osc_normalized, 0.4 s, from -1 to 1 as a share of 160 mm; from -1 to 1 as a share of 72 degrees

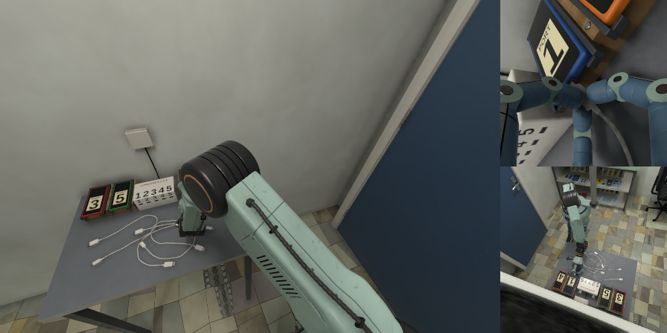R 617 257 37, 87 1 -49, -49 0 -87, 7, tips 0 -9 129, 12 5 132, -12 5 132. Base. Camera 50 184 713, 68 -23 -70, -32 -95 0

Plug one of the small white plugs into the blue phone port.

[-0.011, -0.001, 0.020, -0.004, 0.191, -0.011, 1.00, 0.000, 0.000, 0.000, -0.007, 0.004, -0.001, 0.000, 0.000, 0.000, 0.000, 0.000, 0.000]
